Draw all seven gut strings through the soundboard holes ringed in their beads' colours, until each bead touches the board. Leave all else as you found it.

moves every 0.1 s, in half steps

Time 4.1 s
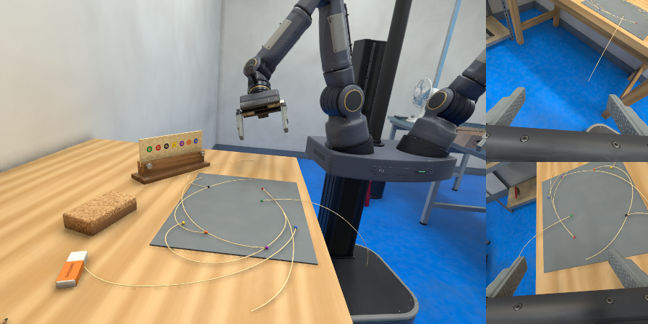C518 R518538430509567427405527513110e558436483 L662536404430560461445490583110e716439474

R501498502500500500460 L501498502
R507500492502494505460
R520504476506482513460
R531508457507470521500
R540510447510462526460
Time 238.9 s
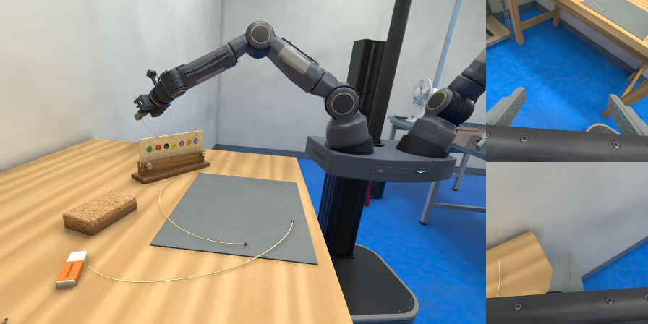C518 R406547506431558543553500585000e513474496 L661536405431560461445490583110e715439474

hold
hold
R503498501
hold
hold
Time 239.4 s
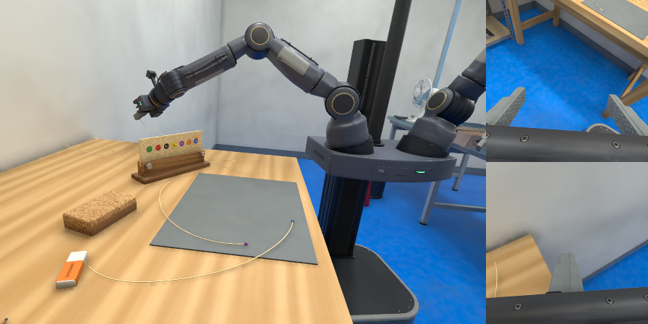C518 R405547507430557543552500585000e513475496 L662536405431560461445490583110e716439474

hold
hold
R496498506
R492498510
R491498513
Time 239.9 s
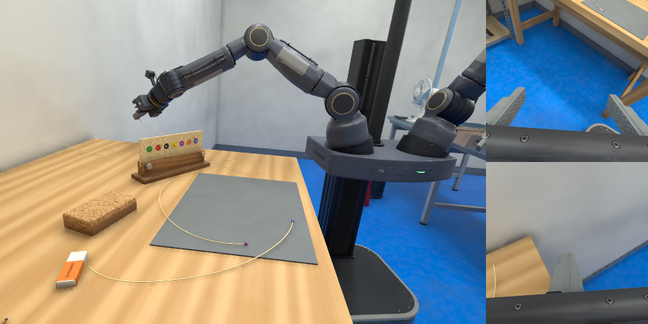C518 R404547508430557543552500585000e512476497 L662536405431560461445490583110e716439474

R492498512
R492498512
R491496513
R491496513
R492498510
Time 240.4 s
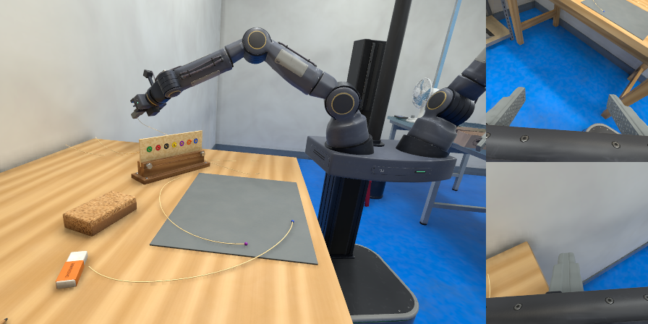C518 R401547512430557543553500585000e511478498 L662536405431560461445490583110e716439474

R496498506
hold
hold
R501498502
hold
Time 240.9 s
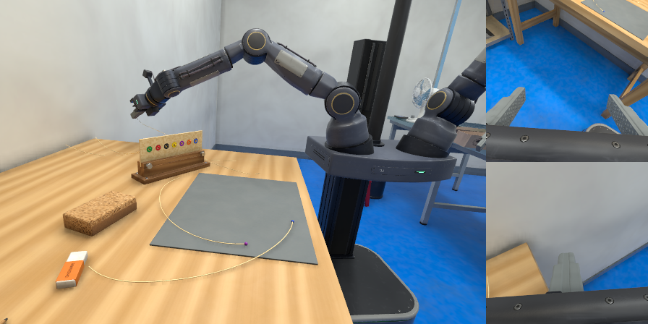C518 R400547512430557543552500585000e511479498 L662536405431560461445490583110e716439474

R498498505
R495498509
R497498508
R499498503
hold
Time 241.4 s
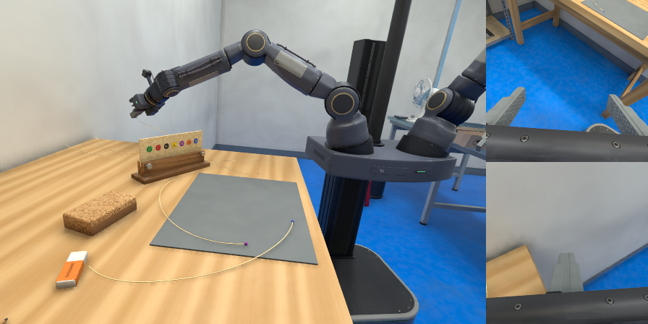C518 R399547513430557543552500585000e510480499 L662536405431560461445490583110e716439474

hold
hold
R501498502498500501540
R501498502498500501540
R503498503500500500540
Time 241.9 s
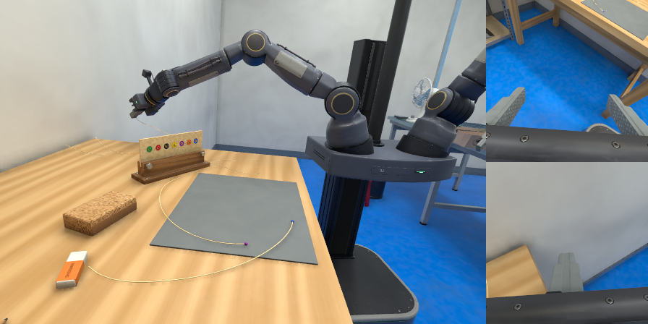C518 R399547513430558543552501585000e510480499 L662536405431560461445490583110e716439474

R503498501500500500540
R501498502500500500536
hold
hold
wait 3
R501494502
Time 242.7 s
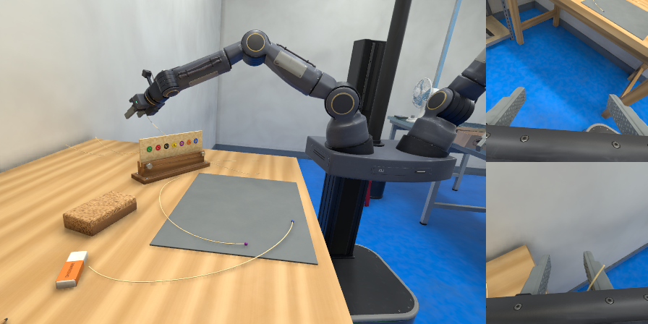C518 R399547513430558543552500585043e510480499 L662536405431560461445490583110e716439474

R497470508
R493444514
R504426500497508499500
R520424476496516495500e512472488
R541446444494522492500e510472474
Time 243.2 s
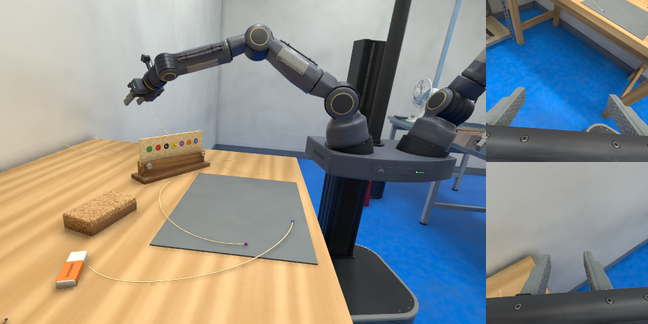C518 R400533512434559546557501582043e513475499 L662536405431560461445490583110e716439474

R558468424491528491500e510474458
R564482412490530492500e506482451
R567484411490532492500e504490450
R567486411489532490500e500496452
R565486410487532491500e497504453
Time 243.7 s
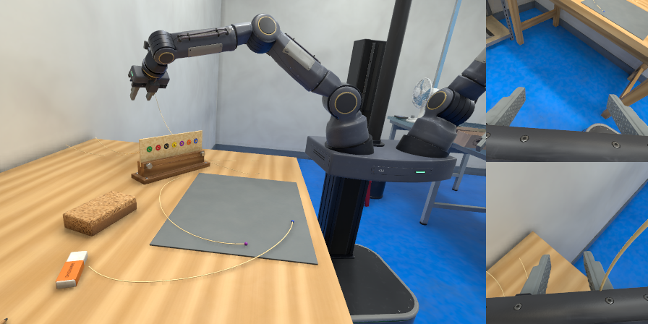C518 R417527489453569555578502563043e515470486 L662536405431560461445490583110e716439474

R565490405483532492500
R567492404481534493500
R565492405479534492500
R564496403475534494500
R563498401473536494500
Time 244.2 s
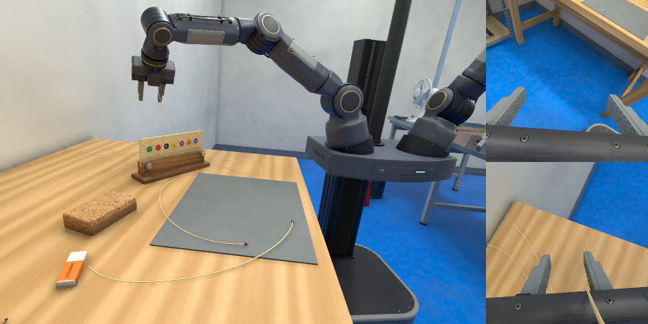C518 R433525462475582552593506536043e514471474 L662536404431561461445490583110e716439474

R564498399472536495500
R563500397472536495500e500518465
R561500402472534497500
R561500402472534495500
R562498400472534495500
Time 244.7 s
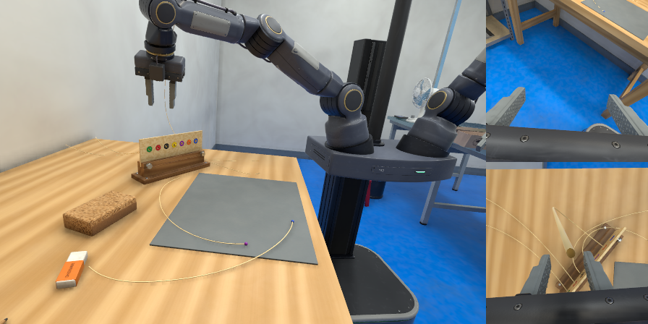C518 R450525434492594534600507502043e515474464 L662536404431561461445490583110e716439474

R562506400470534496500
R559518403471534498500
R548544421473532499500e494504507
R538574437476528500500
R523594459480522500500
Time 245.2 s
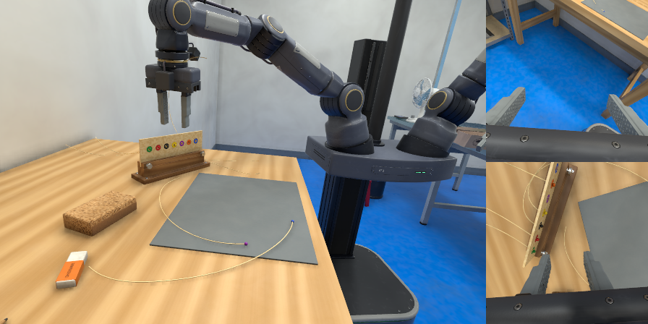C518 R464535410501599510595502470043e515475463 L662536405431561461445490583110e716439474

R513598475483516501500
R504594489489510500500
R496580502494506501500
R494566507
R493548510e486526508
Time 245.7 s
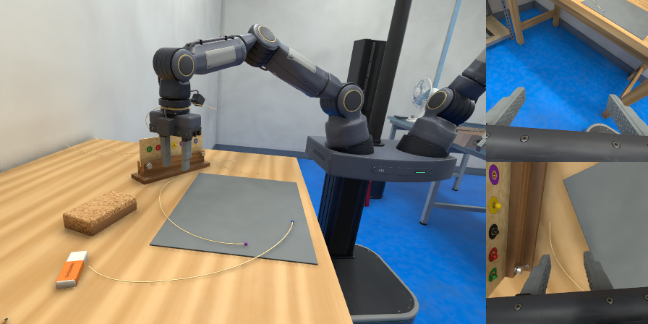C518 R465559406501600501592500461043e511481466 L662536404431561461445490583110e716439474

R496528506
hold
R501496502
hold
hold
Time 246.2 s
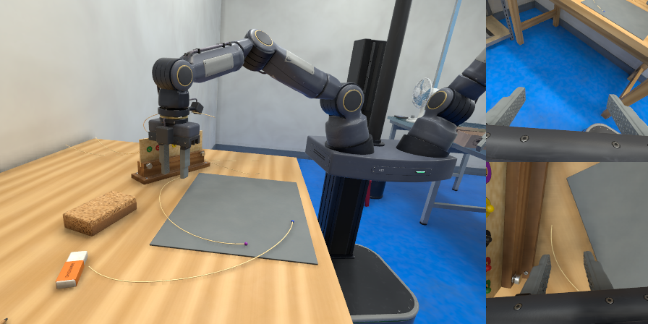C518 R464562407501600501592500461043e510484467 L662536404431561461445490583110e716439474

R497512503500496500500
R495524502501494502500
R496526502
R499520503498498501500
R502514504
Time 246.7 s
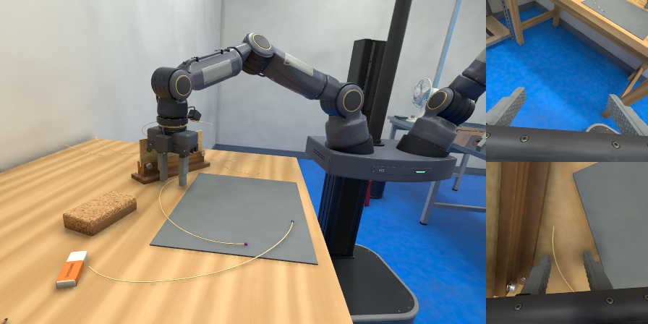C518 R463568407500600501593500464043e509486466 L662536404431561461445490583110e716439474

R501506502
R501502502
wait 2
R501500502500500500460
R501500502500500500460
R501500502500500500460
hold
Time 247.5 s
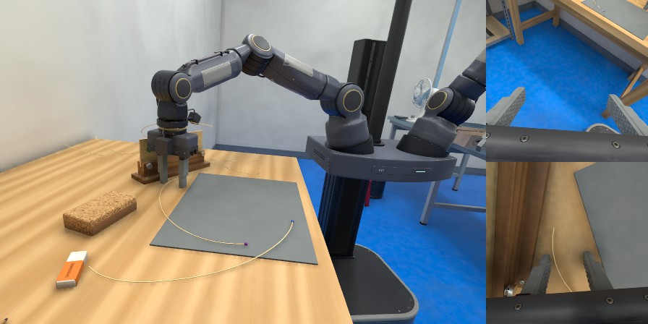C518 R463569407500600501593500464043e508487466 L662536404431561461445490583110e716439474

hold
R502500504500500500467
hold
R501500502
R501488502
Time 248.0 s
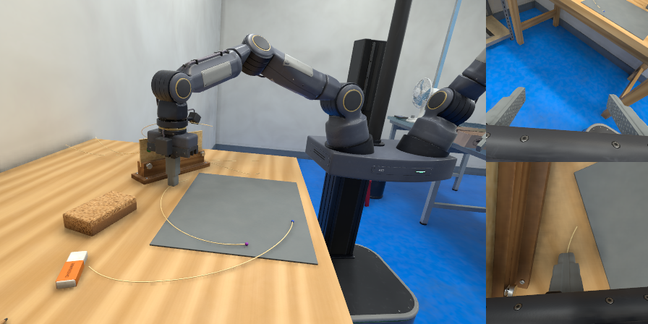C518 R463569407500600501593500464000e508487466 L662536404431561461445490583110e716439474

R501466502
R503444503500496500500
R508434507500490500500
R511446510500480500500
R514468516500472500500
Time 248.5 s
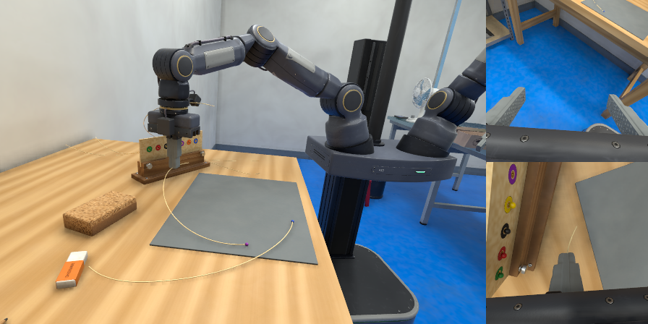C518 R464556408500600501596500472000e511480468 L662536405431560461445490583110e716439474

R517484519500466500500
R516488517498466501500e503486525
R516490517498464501500e501488526
R516490517500466500500e504488523
R518490516500466500500
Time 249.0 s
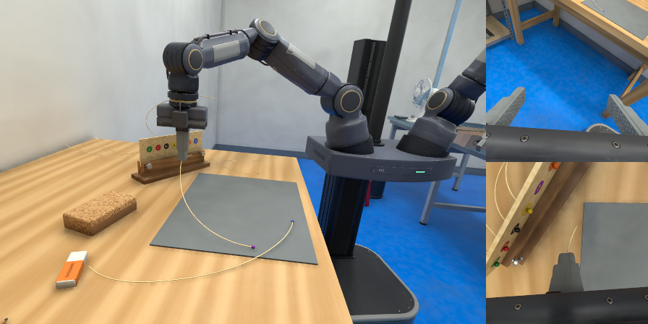C518 R468554412499600501600500504000e512475474 L662536404431561461445490583110e716439474

R519490518500466500500
R517488519500466500500
R516490517500464500500
R516490517500464500500
R518490516499466498500
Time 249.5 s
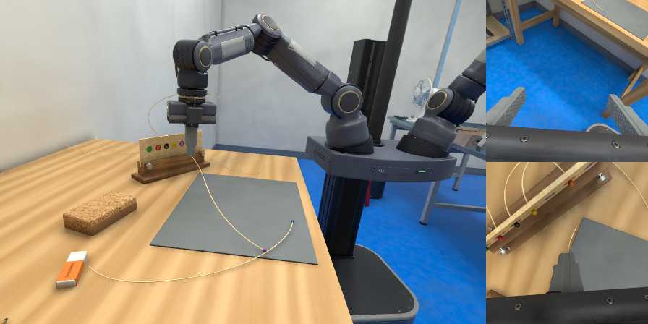C518 R472551417499600501593501537000e514471479 L662536404431561461445490583110e716439474

R518490516499466498500
R518488516498466501500
R514490518498466501500e504492524
R512490521500466500500
R500492524500474500500
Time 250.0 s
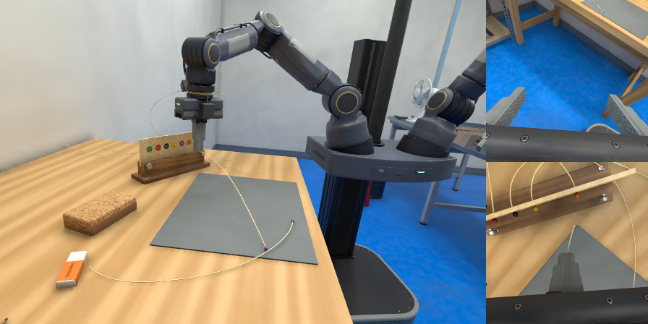C518 R476549421500600500576501565000e516468485 L662536405431561461445490583110e716439474

R482494528500488500500
R478498525500496500500
R489498514
hold
hold
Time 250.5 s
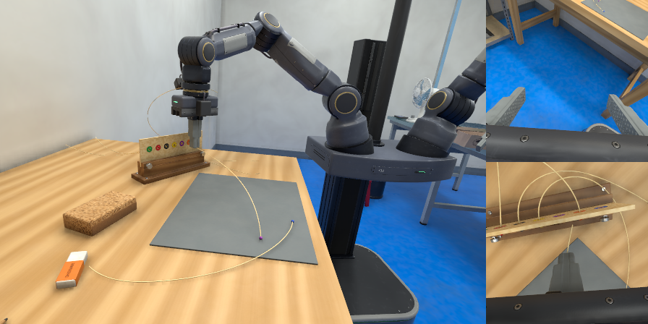C518 R473549425499600500572501569000e516468488 L662536405431561461445490583110e716439474

hold
hold
R501500502503496503500
R500500500505492506500
R498500501507490510500
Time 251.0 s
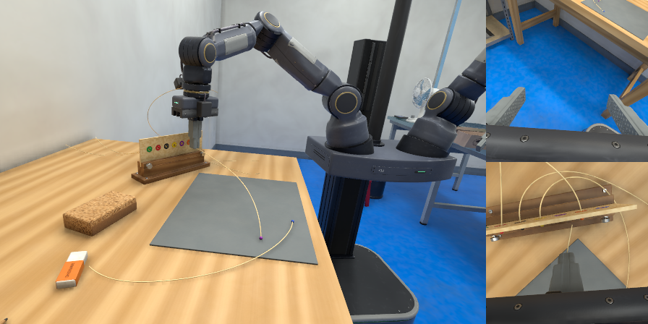C518 R473549425497600502570501571000e516468487 L662536404431561461445490583110e716439474

R499500503507488510500
R499500503507488510500
R499502503507490510500
R499502503507490510500
R500500500507490510500
